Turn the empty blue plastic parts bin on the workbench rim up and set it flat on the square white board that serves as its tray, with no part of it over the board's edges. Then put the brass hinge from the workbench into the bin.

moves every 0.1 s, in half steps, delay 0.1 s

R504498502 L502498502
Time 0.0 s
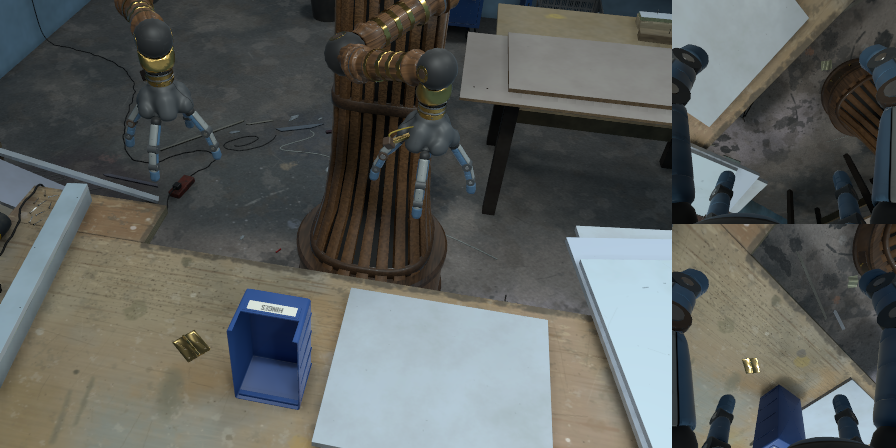C542 R407735582500600500598500480195t500390679i609500679m500609679r391500679e379676682 L554734551500600500402500520196t500610679i610500679m500390679r390500679e512701638

R502496502
R502496502
Re502506492 L504498502e502504494
Re502510492 Le502508492
Re502514492 Le501508492
Re502514492 Le501508490
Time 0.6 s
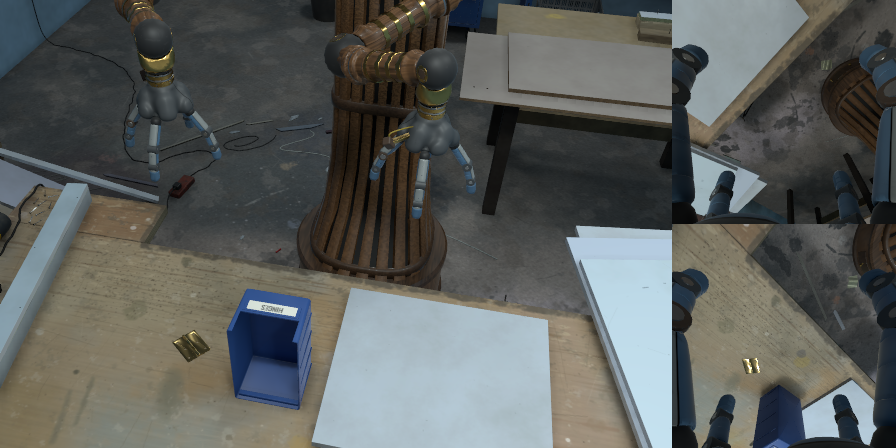C542 R407735582500600500598500480195t500390679i609500679m500609679r391500679e379677682 L554734551500600500402500520196t500610679i610500679m500390679r390500679e512702638

Re505516490 Le503512490
Re505516490 L504496502e503512490
Re505518490 Le501510490
R504496502e505520490 Le499508490
Re505520490 Le497504492
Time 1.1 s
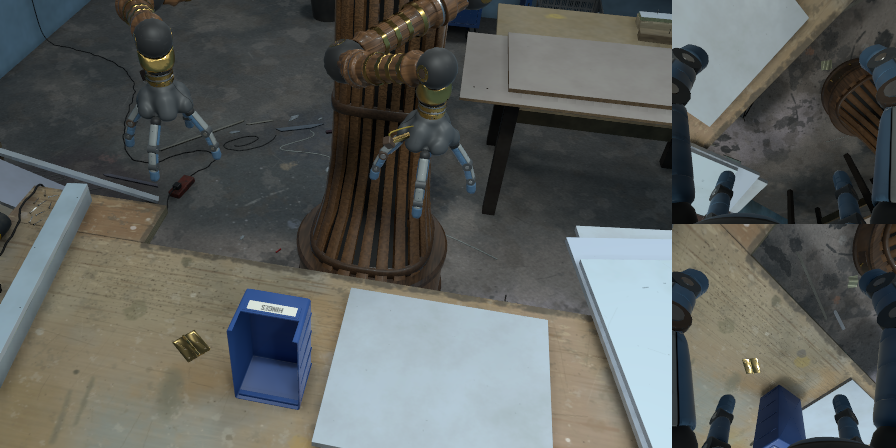C542 R407735582500600500598500480195t500390679i609500679m500609679r391500679e379682681 L554733551500600500402500520196t500610679i610500679m500390679r390500679e511705636

Re505522490 Le496502494
Re507522488 Le498502494
Re507520488 Le498502494
Re507522490 Le498504494
R502498502e507522490 Le500504494
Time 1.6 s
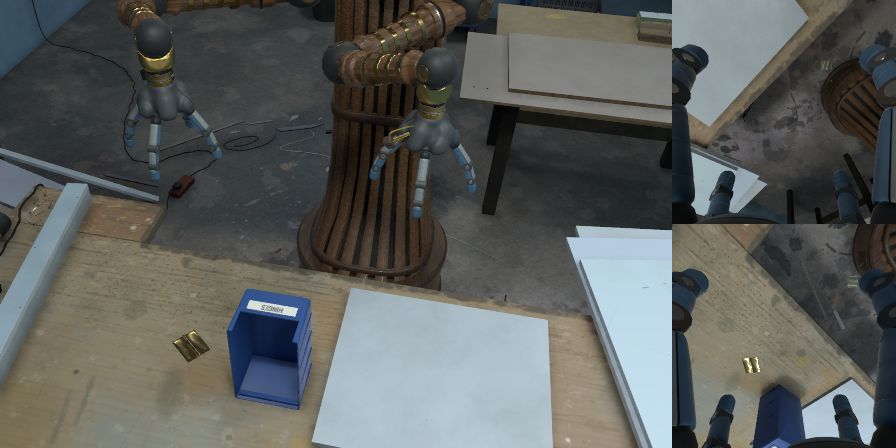C542 R407735582500600500598500480195t500390679i609500679m500609679r391500679e380687680 L554733551500600500402500520196t500610679i610500679m500390679r390500679e510706635

Re507522490 L502498502e500504494
Re507520488 Le500506494
Re507518490 Le502504496
Re507518490 Le502502496
Re507518490 Le502504496
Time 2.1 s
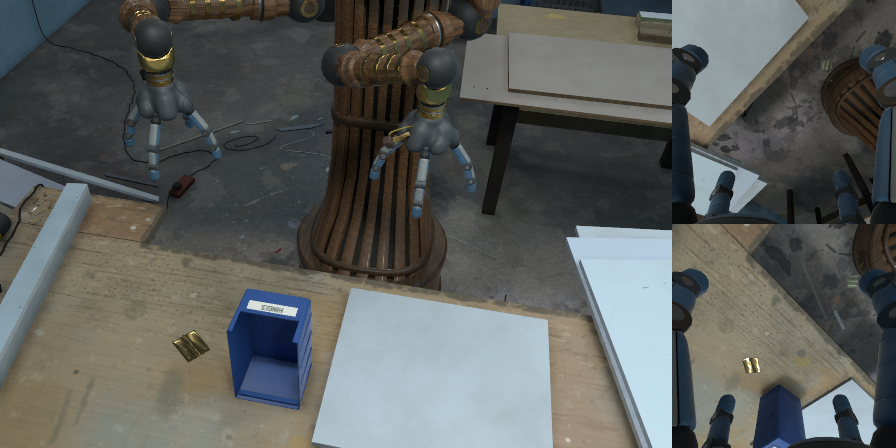C542 R407735582500600500598500480195t500390679i609500679m500609679r391500679e381692679 L554733551500600500402500520196t500610679i610500679m500390679r390500679e510706634

Re507514490 L504500502e502504496
hold
R504500502e504510492 Le502504496
Re505510490 L502500502
hold
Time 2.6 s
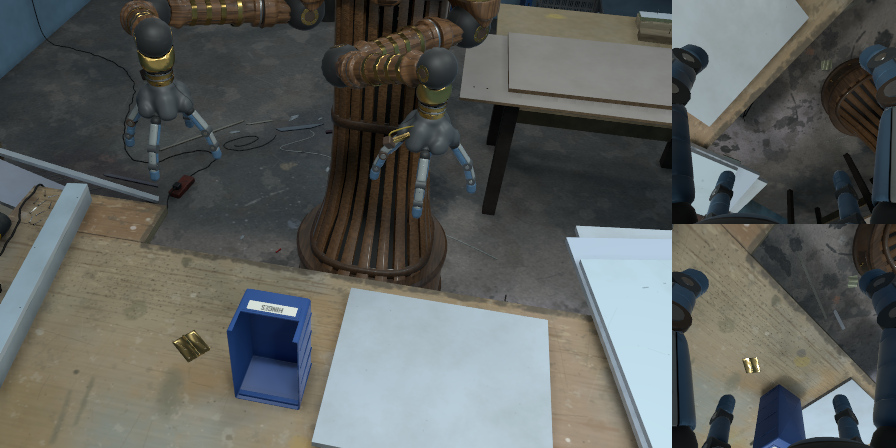C542 R407735582500600500598500480195t500390679i609500679m500609679r391500679e382694679 L554734551500600500402500520196t500610679i610500679m500390679r390500679e510707634

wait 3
Ri501500500r499500500
Ri508500497r492500497
Ri521500490r479500490
Ri524500487r476500487
Ri522500487r478500487
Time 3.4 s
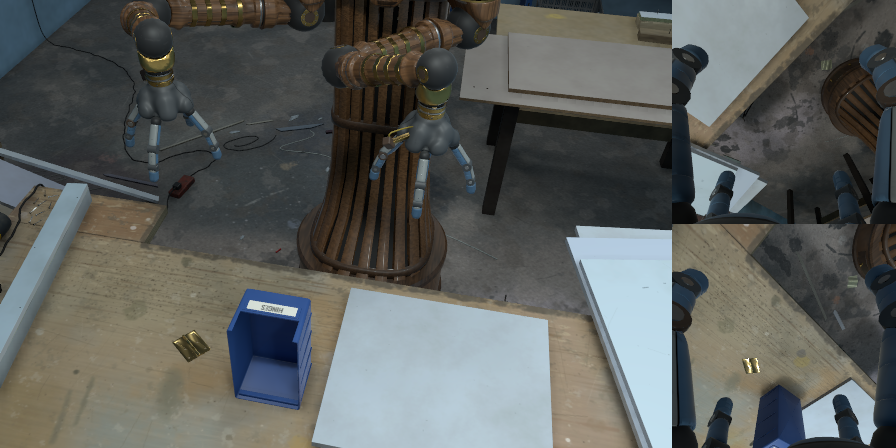C542 R407735582500600500598500480195t500390679i624500673m500609679r376500673e382694679 L554734551500600500402500520196t500610679i610500679m500390679r390500679e510707634

R502498502i516500489r484500489
Ri511500491r489500491
hold
hold
R517502483496500502500i503500497r497500497e509488489 L510500493e506490492
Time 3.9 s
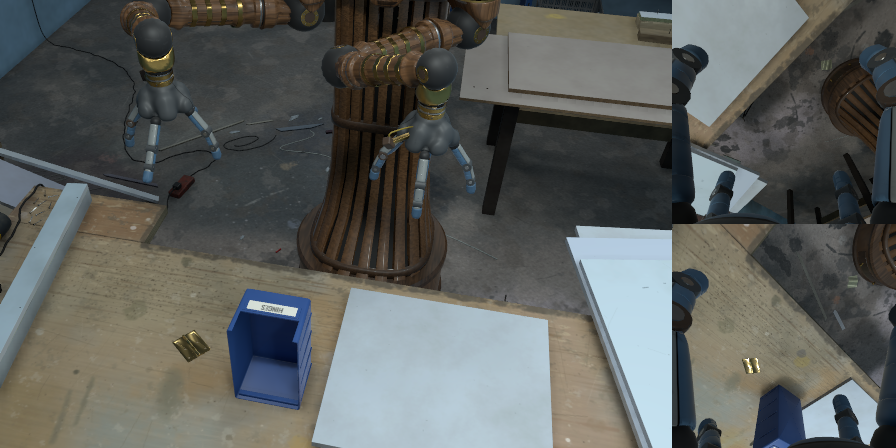C542 R407735582500600500598500480195t500390679i643500660m500609679r357500660e382694679 L554734551500600500402500520196t500610679i610500679m500390679r390500679e510707634

R534506464492500501500e515474479 L517498485e511478489
R550510443486500503500e520486465 L524498475e515466485
R559512430482500505500i504500496r496500496e525504453 L530500470e519456479
R563514424482500505500e527514446 L532500464e525446480
R565516422482500503500e529516446 L535498458e531436478
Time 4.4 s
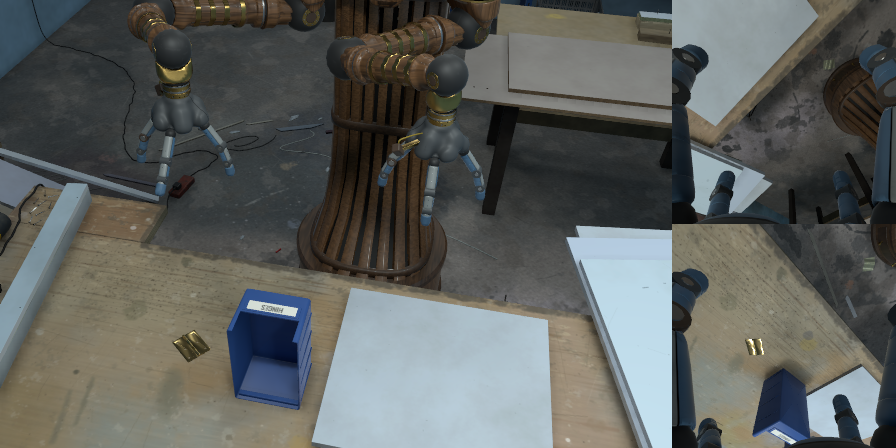C542 R419738565497599488598500480195t500390679i643500660m500609679r357500660e387691669 L560734543500600501402500520196t500610679i610500679m500390679r390500679e514696630

R565516422480500503500e531516446 L537496456e538438474
R565516422480500505500r497500497e533524446 L539496458e540458470
R565514422480502505500e536534442 L539498456e545482461
R565516422478500505500r496500496e540530442 L539500456
R565516420478500505500 L539498454
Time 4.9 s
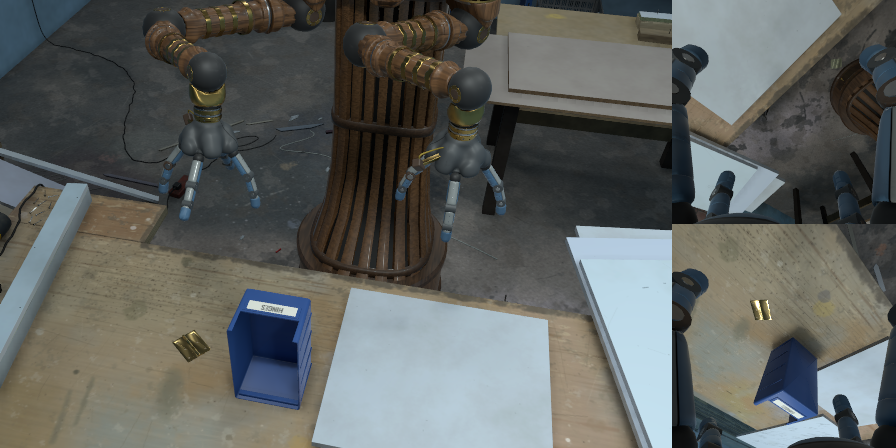C542 R436743542494596472598500479195t500390679i643500660m500609679r357500661e397696655 L570734530500600501402500520196t500610679i610500679m500390679r390500679e525686622

R565516422480500503500 L539498456
R565516422480500505500 L539498456
R565516422480500505500e551518449 L539500456
R565516422480500505500e555516449 L539500456
R565516422478502505500e557518451 L539498458
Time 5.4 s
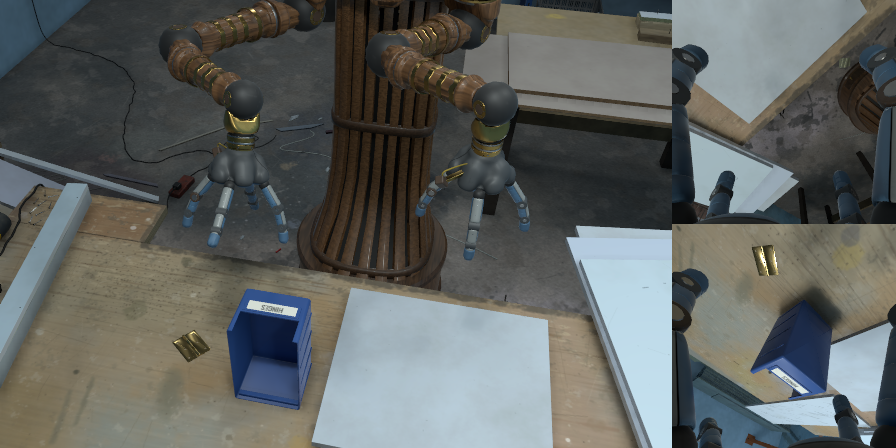C542 R453748519490589456598501479195t500390679i643500660m500609679r357500661e410700641 L580734517500600501402500520196t500610679i610500679m500390679r390500679e539686611

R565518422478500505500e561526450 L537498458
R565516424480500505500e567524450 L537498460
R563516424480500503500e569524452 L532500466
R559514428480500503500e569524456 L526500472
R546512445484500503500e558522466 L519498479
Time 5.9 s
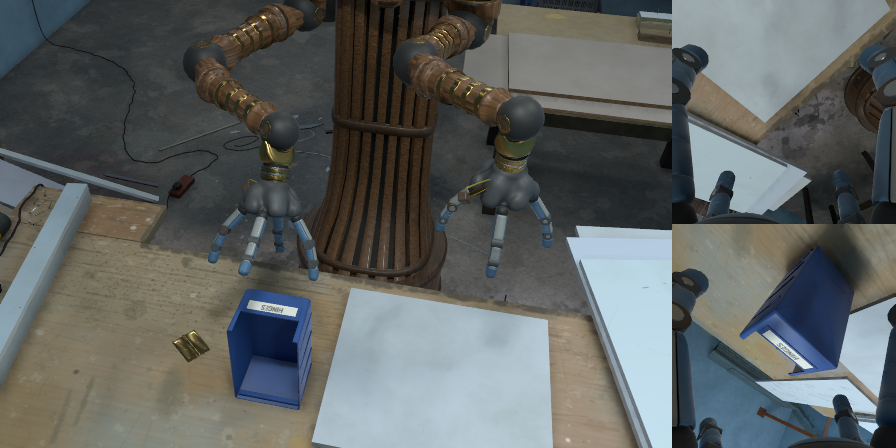C542 R470753496487580442598500479195t500390679i643500660m500609679r357500661e427704628 L589734506500600501402500520196t500610679i610500679m500390679r390500679e554686602

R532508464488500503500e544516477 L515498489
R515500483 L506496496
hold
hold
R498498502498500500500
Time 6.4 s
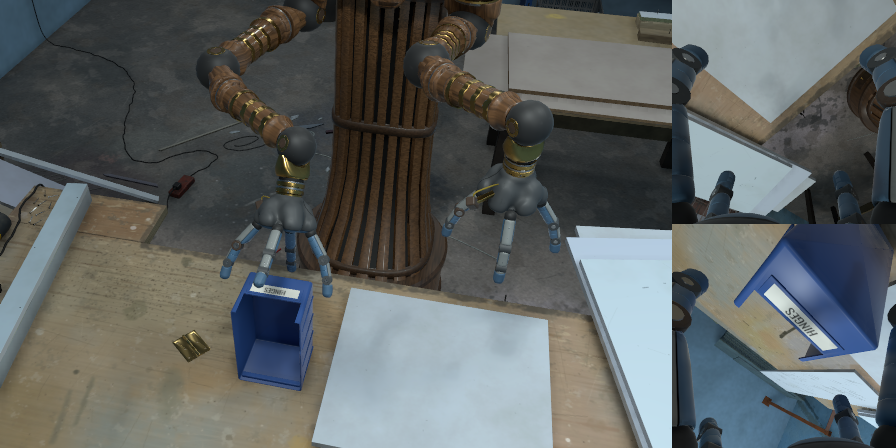C542 R474754491486577438598500479195t500390679i643500660m500609679r357500661e432705626 L590734504500600500402500520196t500610679i610500679m500390679r390500679e557686601

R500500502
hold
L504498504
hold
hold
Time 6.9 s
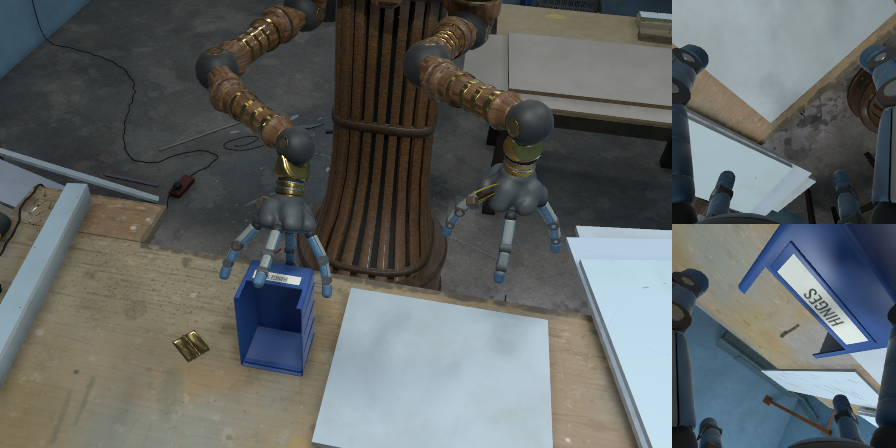C542 R474754491486577437598500479195t500390679i643500660m500609679r357500661e431706626 L591734504500600500402500520196t500610679i610500679m500390679r390500679e557686601

hold
R501498510506500498500
R501500520514500497500
R498500528520498495500
R498502534526498494500
R500502536528498494500
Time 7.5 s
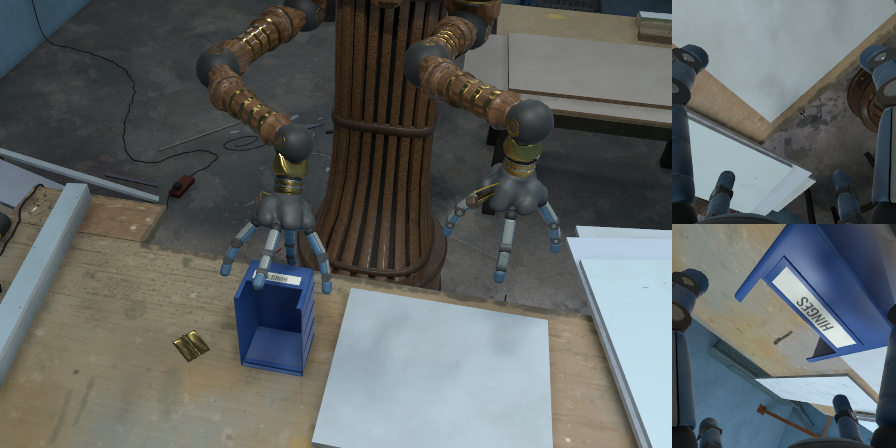C542 R474755495489584447598500480195t500390679i643500660m500609679r357500661e433704625 L591734504500600500402500520196t500610679i610500679m500390679r390500679e557686601

R500508534528498496500
R498528524524498496500
R497550514518500495500
R496566500510500499500e535532482
R497566490504500500500e533532486
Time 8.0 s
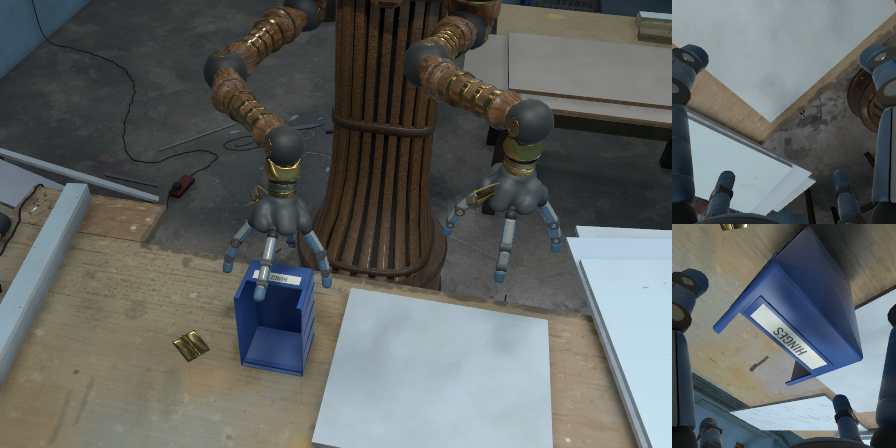C542 R473763502494594466598499481195t500390679i643500660m500609679r357500661e438708623 L591734504500600500402500520196t500610679i610500679m500390679r390500679e557686601

R499554488e529528490
R499536492
R498518498
hold
hold
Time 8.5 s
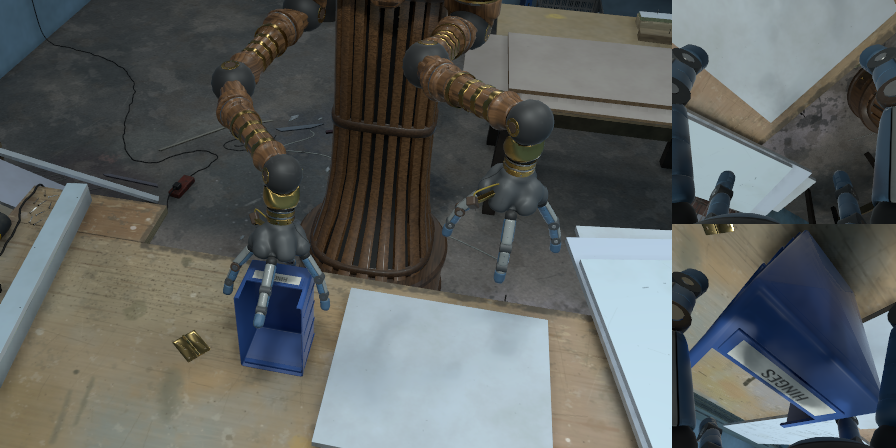C542 R473775499494594467598500481195t500390679i643500660m500609679r357500661e441712621 L591734504500600500402500520196t500610679i610500679m500390679r390500679e557686601

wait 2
R502498504
Rt500506500i503500497m500495500r497500497
Rt500512500m500489500
Rt500512500m500489500
Rt500509500m500489500
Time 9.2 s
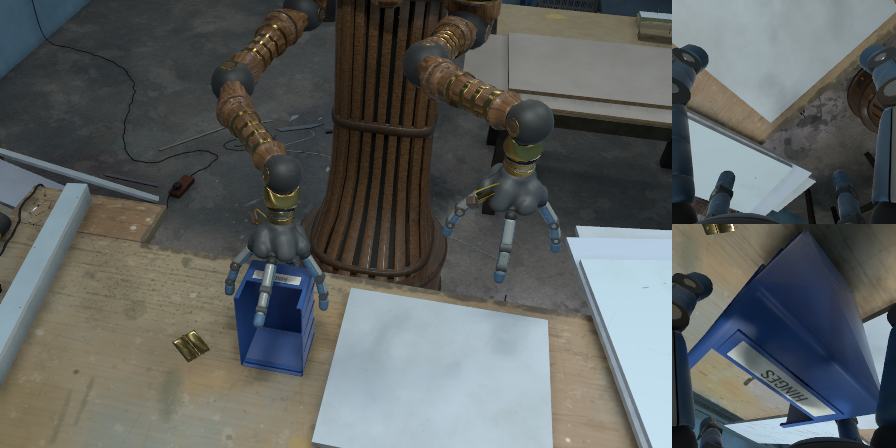C542 R473775499494594466598500481181t500400679i643500661m500601679r358500661e441712621 L591734504500600500402500520196t500610679i610500679m500390679r390500679e557686601

Rt500506500m500489500
Rt500504500m500489500
Rt500505500m500489500
Rt500507500m500489500
Rt500508500m500489500
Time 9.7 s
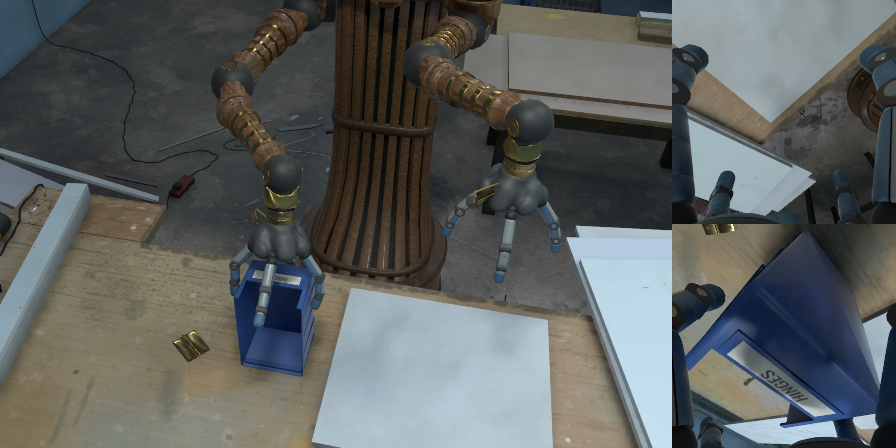C542 R473775499494594466598500481154t500410679i642500661m500584679r358500662e441712621 L591734504500600500402500520196t500610679i610500679m500390679r390500679e557686601

Rt500508500m500489500
Rt500504500m500502500
Rt500508500i502500498m500483499r497500498
Rt500522500i498500501m500464495r501500501
Rt500532497i495500504m500448488r505500504
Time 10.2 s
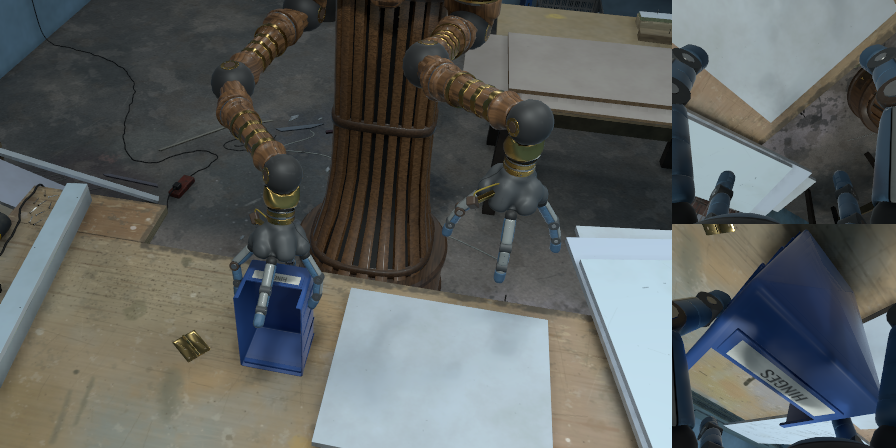C542 R473775499494594466598500481142t500416679i641500662m500578679r357500661e441712621 L591734504500600500402500520196t500610679i610500679m500390679r390500679e557686601

R500488504498500500500t500533497i494500505m500451489r508500506 L508498504
R500470504496500500500t500538495i495500504m500447487r508500506 L520498505
R504446500492500501500i496500503m499447486r508500506 L534498508
R514424499486500503500r508500505 L548498509
R537428492480500505500 L560498510
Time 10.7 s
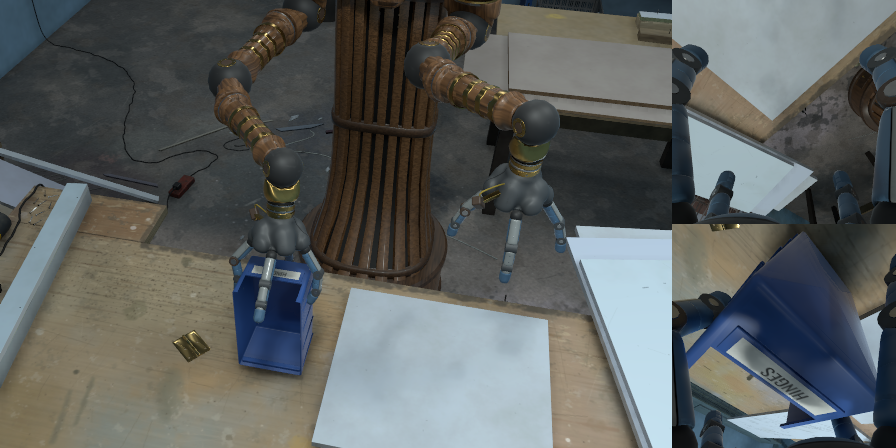C542 R473767498493592462598500481140t500417679i632500669m501577679r368500669e438708623 L596734505500600500402500520196t500610679i610500679m500390679r390500679e559686600

R568452478476500504500e527484490 L565498510e541498485
R590478466472500504500i499500501r506500503e545498483 L570500508
R599494462472502506500r507500504e559508480 L570500506
R601504462472502506500e568518478 L570500508
R599504462472500504500r505500502e571518478 L568496508
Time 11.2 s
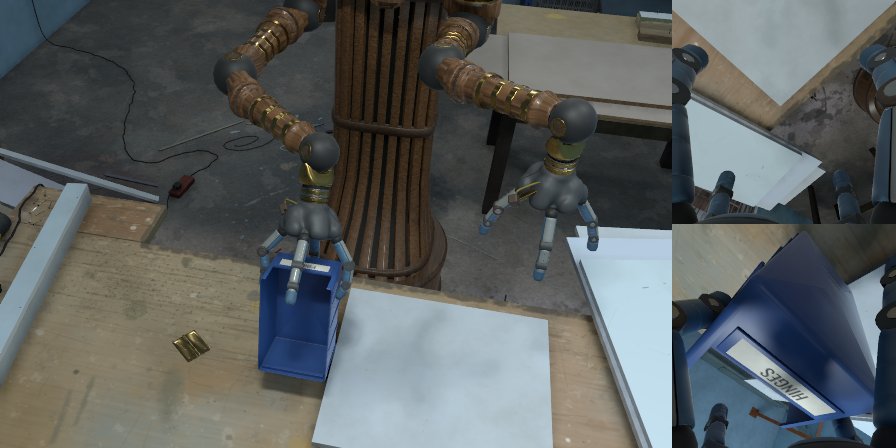C542 R494759489488580441598500480140t500417679i629500671m501577679r378500675e448707619 L614734506500600500402500520196t500610679i610500679m500390679r390500679e568685597

R596506464472500504500 L567498510
R596506464472500504500 L565498510498500500500
R594512464476500504500i499500500m498447486r503500501 L562498510
R590516464478500505500e607528487 L556498510
R578518471482500503500i498500501e603526490 L544498509500500500500
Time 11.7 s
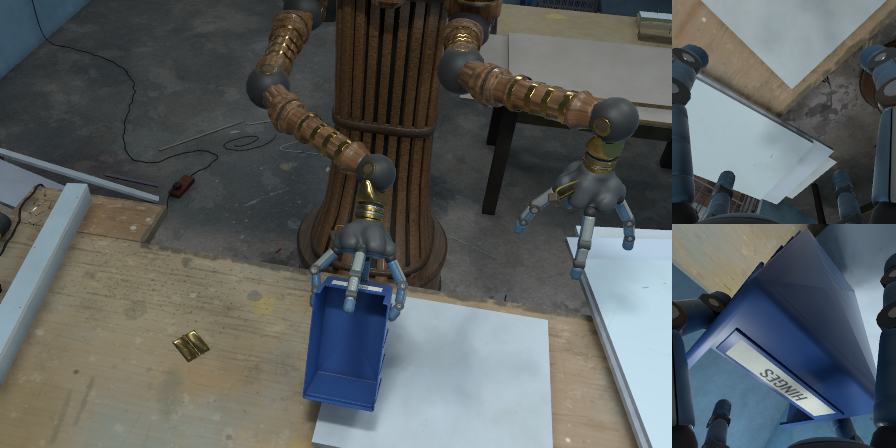C542 R520761477484564425598500480140t500417679i628500671m501577679r383500676e472712614 L632734507500600500402500520196t500610679i610500679m500390679r390500679e579686594

R555516479488500501500i494500503e586526495 L530498508
R531510490492500501500e562520498 L516496507
hold
R496496504i495500502 L498494504
hold
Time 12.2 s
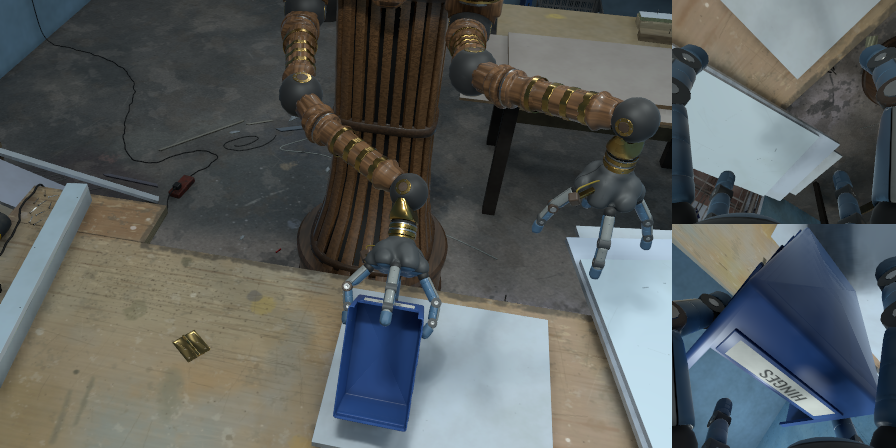C542 R531765472483558420598500479140t500417679i622500674m501577679r385500677e482715614 L639734508499600500402499520196t500610679i610500679m500390679r390500679e582686594

Ri495500502
R502498504498500500500
hold
L498496506
hold
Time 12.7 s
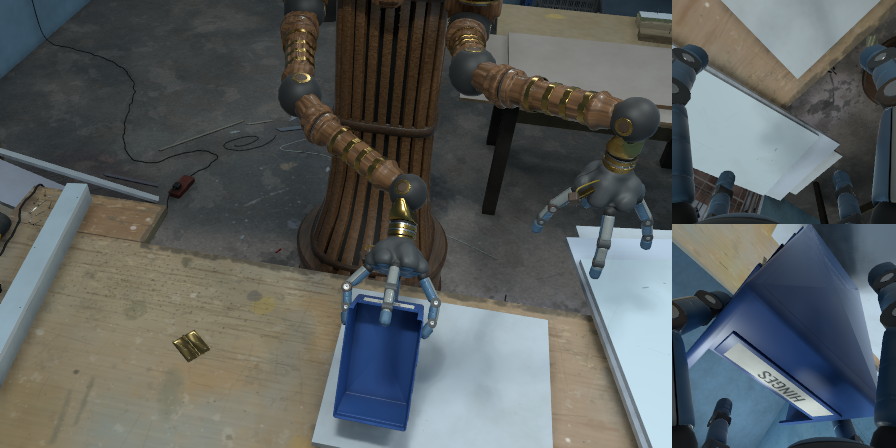C542 R532765472483558420598500480140t500417679i617500676m501576679r385500677e482715614 L639734508499600500402499520196t500610679i610500679m500390679r390500679e582686594

hold
hold
hold
R502506526
R505518550
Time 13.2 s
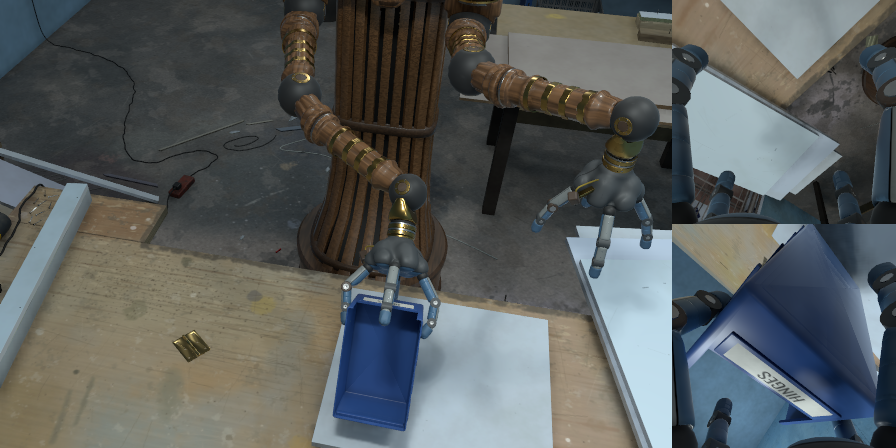C542 R532765472483557420598500479140t500417679i617500676m501576679r385500677e480715614 L639734508499600500402499520196t500610679i610500679m500390679r390500679e581686594

R507528575
R512530589502500500500e452510503 L496496504
R516532593512500499500i499500501m497447486e468506502
R516534589522500495500e478510503
R515540581530500494500e490510501
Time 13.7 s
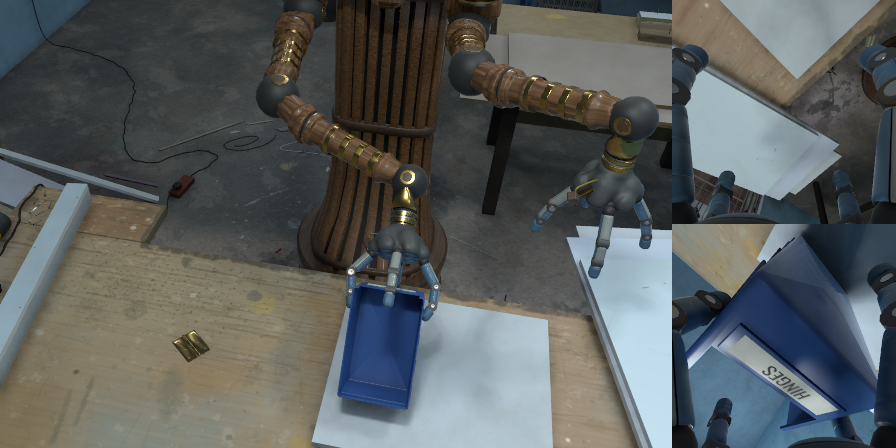C542 R536773494484561423598500480140t500417679i616500677m499576679r385500677e466717615 L638734508499600500402500520196t500610679i610500679m500390679r390500679e582685594

R512544571537502492500e500510502
R510546561539502492500m501447486
R509550555539500492500
R507548547535500492500
R506542536528500494500
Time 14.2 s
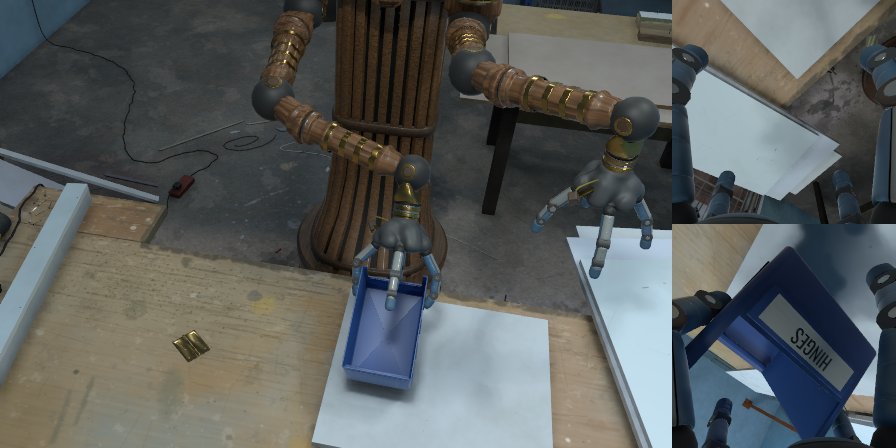C542 R539787511488583445598500480140t500417679i616500677m498577679r385500677e466721615 L639734508499600500402499520196t500610679i610500679m500390679r390500679e582686594

R504534526522500495500
R501526520518502495500m502447486
R499520516516502495500
R499518514514500497500
R501516512512500497500
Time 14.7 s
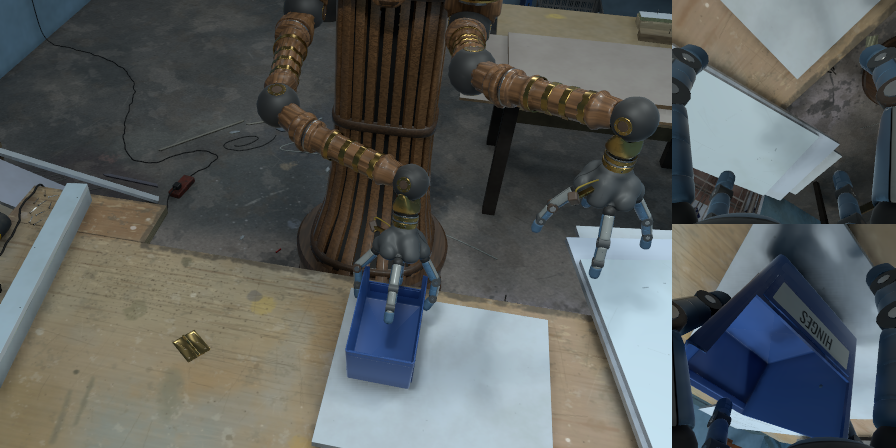C542 R541796517491592461598500479140t500417679i616500677m500576679r385500677e470725615 L639734508499600500402499520196t500610679i610500679m500390679r390500679e582686594

R501514510510500497500e518506499
R499508508506500496500e512504499
Re508500499
R498498504502500498500
hold
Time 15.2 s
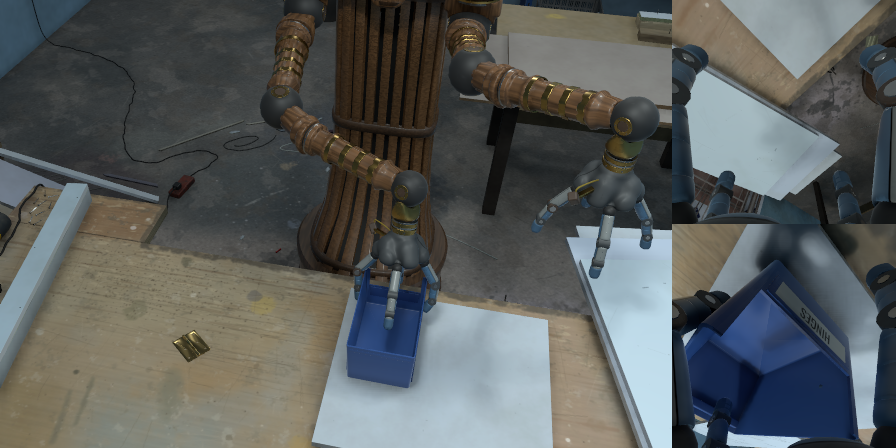C542 R541799519493594466598500479140t500417679i616500677m499576679r385500677e471725615 L639734508499600500402499520196t500610679i610500679m500390679r390500679e582686594

R498498502500500500500t500530497m501454490
Rt500526500i499500500m501464496
Rt500507503i497500501m501487503r503500501
Rt500489503i496500501m501516504r505500502
Rt500475499i496500501m500529500r505500502
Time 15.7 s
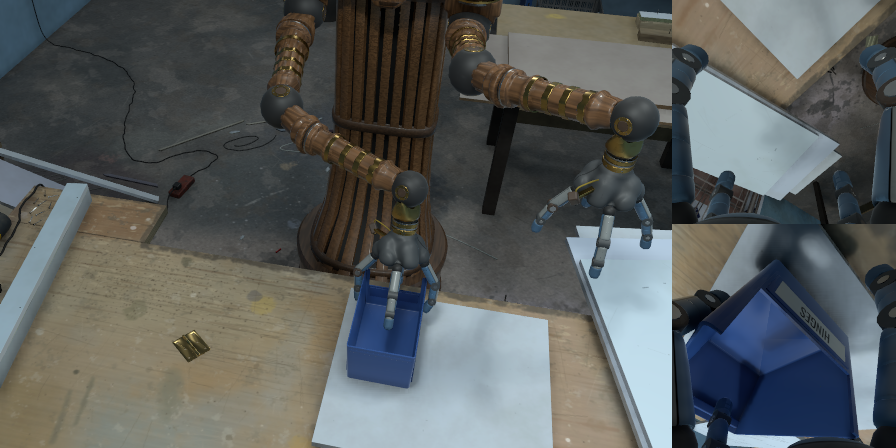C542 R541799518492594466598500479143t500415681i614500678m500577681r386500677e471725615 L639734508499600500402499520196t500610679i610500679m500390679r390500679e582686594

Rt500480498i497500501m500526497
Rm500519496
Rt500494498
Rt500496499
R500494504t500504499i497500500m500498500r503500500
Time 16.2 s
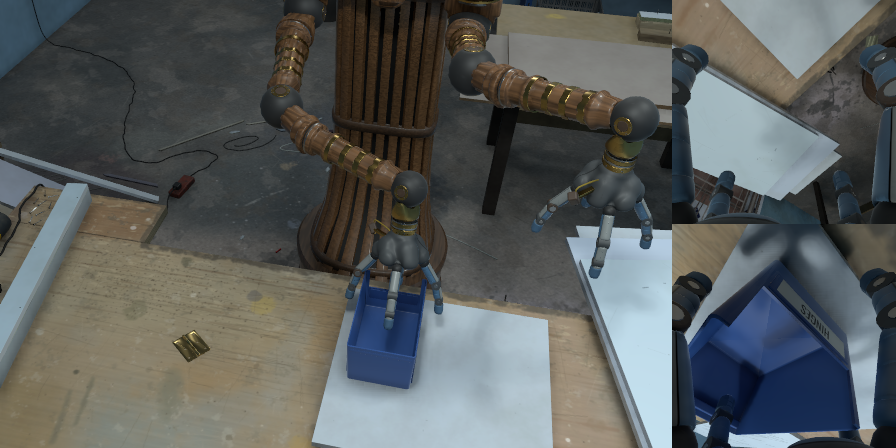C542 R541799518493594466598500479195t500391679i610500679m500609679r390500679e471725615 L639734508499600500402499520196t500610679i610500679m500390679r390500679e582686594

R500472506t500512500i491500500m500491500r509500500
R500446506t500512500i489500500m500489500r511500500
R499422508t500509499i489500499m500490499r511500499
R497408510i490500499m500490499r511500499
R489404509500502498500t500504500i489500500m500489500r511500500e494456498
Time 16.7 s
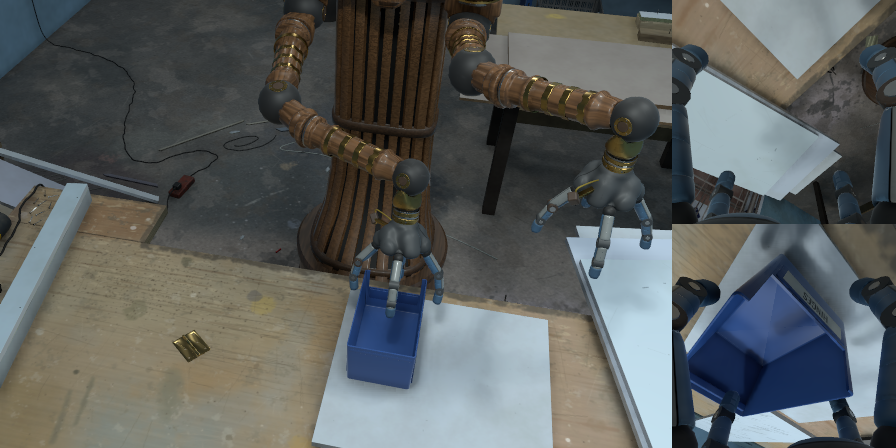C542 R541786520493594466598500479171t500405679i596500679m500596679r404500679e469718615 L639734508499600500402499520196t500610679i610500679m500390679r390500679e582686594

R474408504498504498500t500505500i488500500m500488500r512500500e482456501
R442430498496506496500t500507500i488500500m500488500r513500500e456468505
R414456493494510494500t500508500i488500500m500488500r512500500
R396478489493512492500t500508500i488500500m500488500r512500500
R393494487493512490500t500508500i488500500m500488500r512500500
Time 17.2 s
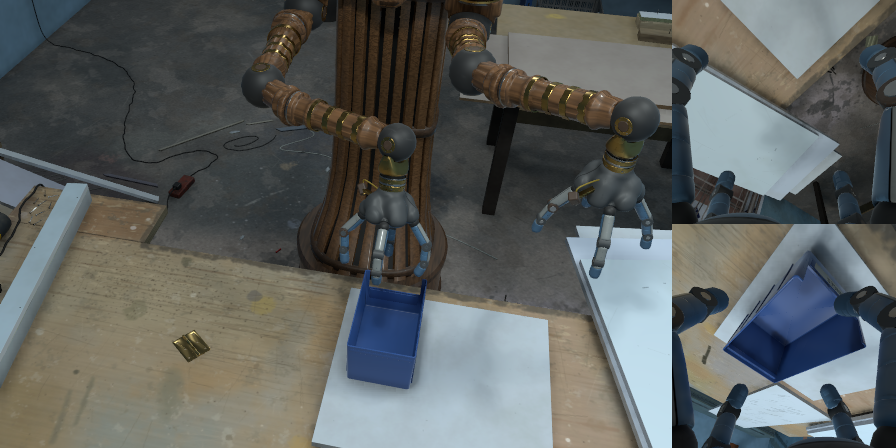C542 R527768519494593463596495473143t500415679i578500679m500578679r423500679e452711618 L639734508499600500402499520196t500610679i610500679m500390679r390500679e582686594

R393502487491512489500t500509500i488500500m500488500r512500500e418516525
R395506487491512491500t500509500i488500500m500488500r512500500 Le510502499
R393508487493512492500t500509500i488500500m500488500r512500500
R393510487493512492500t500511500i488500500m500488500r512500500
R395522487491512491500t500512500i488500500m500488500r512500500
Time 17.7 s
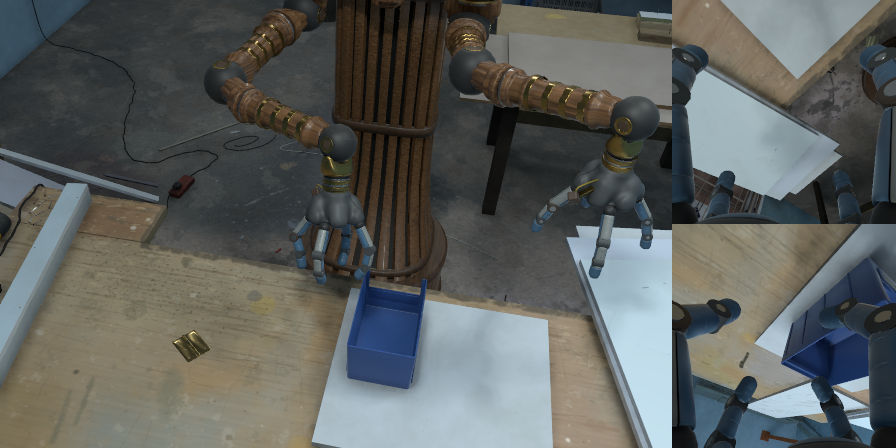C542 R498769514498590456592484463110t500430679i559500679m500559679r441500679e430716626 L639734508499600500402499520196t500610679i610500679m500390679r390500679e582685594

R395524485491514491500t500512500i488500500m500488500r512500500
R397530487493512492500t500512500i488500500m500488500r512500500
R399532488490512493500t500512500i488500500m500488500r512500500e456532531
R400534490490512493500t500512500i488500500m500488500r512500500e458532533
R402536490491512491500t500512500i495500500m500494500r505500500e464538532
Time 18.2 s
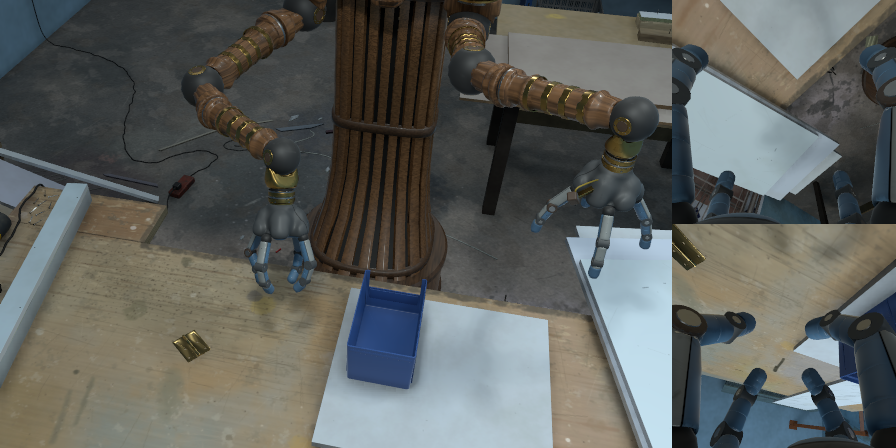C542 R469777510499586449585474454071t500450679i541500679m500541679r460500679e415725637 L638734508499600500402500520196t500610679i610500679m500390679r390500679e582685594

R402540490493512492500t500512500i495500500m500495500r505500500e472540528
R401540488493512492500t500505500i498500499m500498499r502500499e476538529
R403540488490512493500t500506497i486500495m500486495r514500495e478538529
R403540488490512493500t500502500i498500500m500499500r501500500e485538523
R407544488490510493500t500503501e489538521
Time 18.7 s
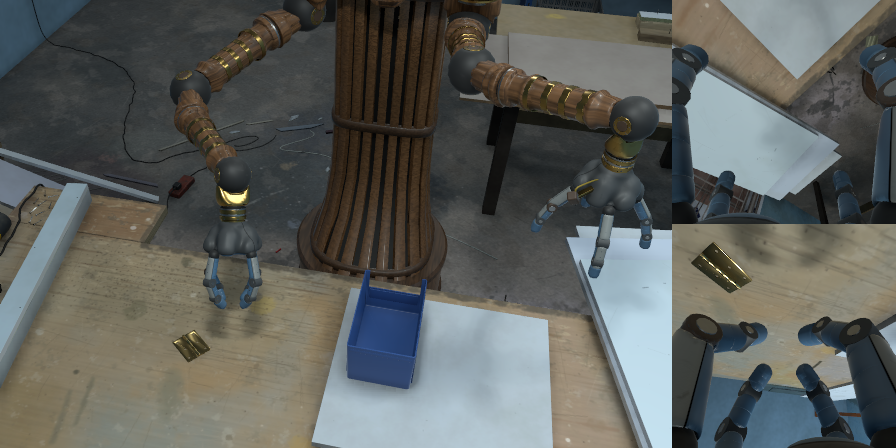C542 R442789506499582443577464448046t500464677i529500677m500529677r471500677e407735646 L638734508499600500402500520196t500610679i610500679m500390679r390500679e582685594

R410548490490510493500e493538520
R426554493492510494500t500504498i494500497m500493497r506500497e501538512
R446556495494508496500t500501500i501500500m500501500r499500500
R464550496496506498500r498500501
R478542499496504498500
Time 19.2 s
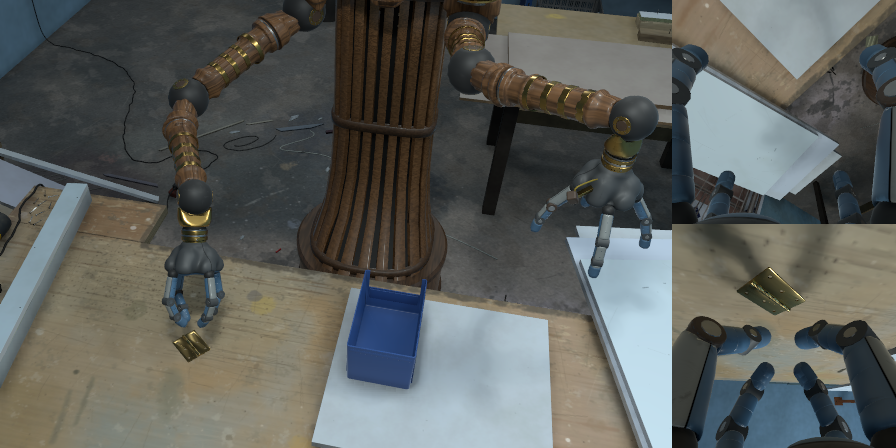C542 R422803503499579438571457444044t500467678i530500677m500531678r469500677e406744650 L638734508500600500402500520196t500610679i610500679m500390679r390500679e582685594

R492522501
hold
R502496502
hold
hold
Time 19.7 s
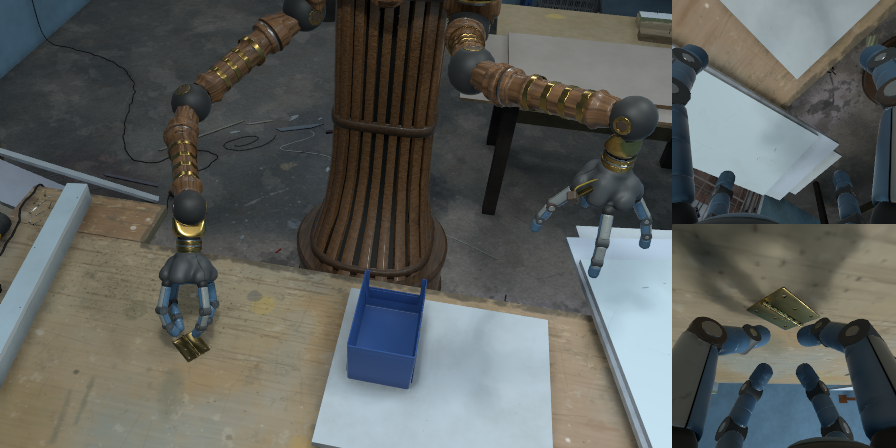C542 R420808502499578437570455444048t500466679i533500678m500534678r467500679e406746651 L638734508500600500402500520196t500610679i610500679m500390679r390500679e582685594

hold
R502496504
R504494504
hold
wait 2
R499502478
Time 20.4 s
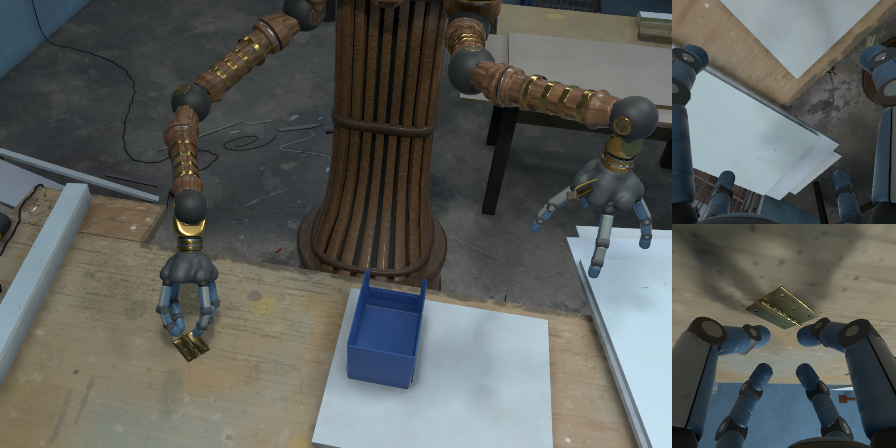C542 R420808503499578437570455444048t500466679i533500678m500534678r467500679e406746651 L638734508500600500402500520196t500610679i610500679m500390679r390500679e582685594

R499506454502500500500
R502508440
R500508436
R501514450500498502500 L502498504
R502522470
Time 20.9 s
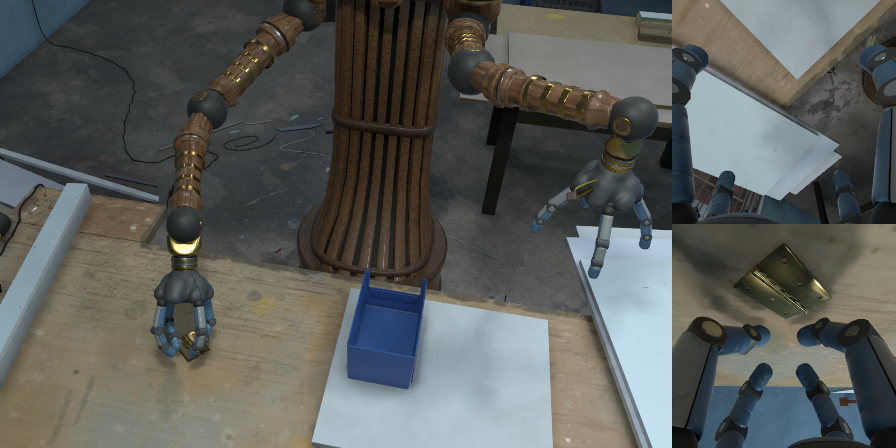C542 R419811487500579439570456444048t500466679i533500678m500534678r467500679e423742635 L638734508500600500402500520196t500610679i610500679m500390679r390500679e582685594

R501518488
R500508498
L500498504
hold
hold
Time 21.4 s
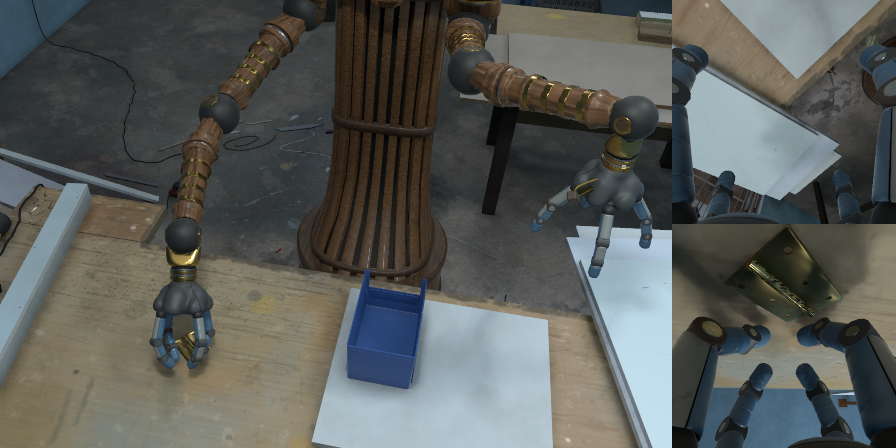C542 R419814485500579438570456444048t500466679i533500678m500534678r467500679e428743633 L638734508500600500402500520196t500610679i610500679m500390679r390500679e582685594

hold
hold
R501496508
hold
hold
hold
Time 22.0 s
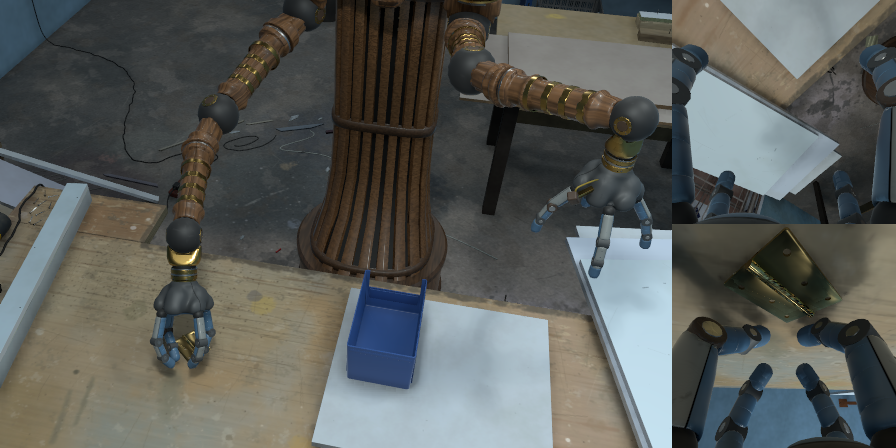C542 R419814485499579438570456444048t500466679i533500678m500534678r467500679e427743633 L638734508500600500402500520196t500610679i610500679m500390679r390500679e582685594

R504498504
R504502504
R504506506
R502508506
R502508506
R502508504
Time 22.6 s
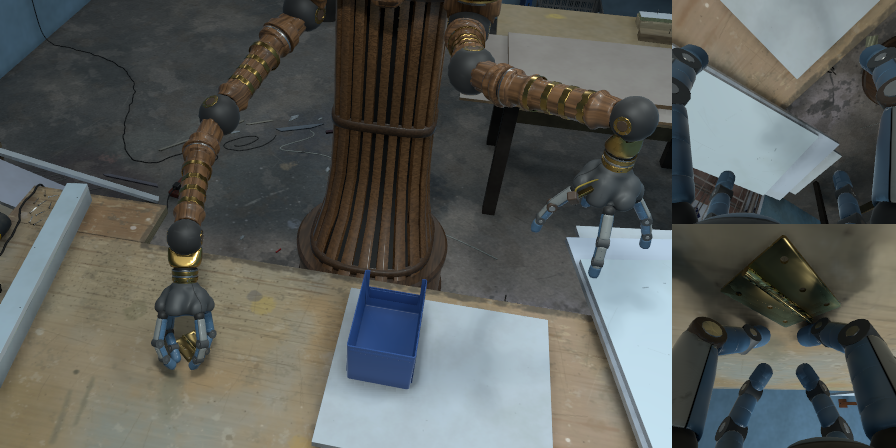C542 R419816485499579438570457444047t500467678i533500678m500534678r467500679e428744633 L638734508500600500402500520196t500610679i610500679m500390679r390500679e582685594

R504510504
R504496504
Rt500496502
Ri501500501
hold
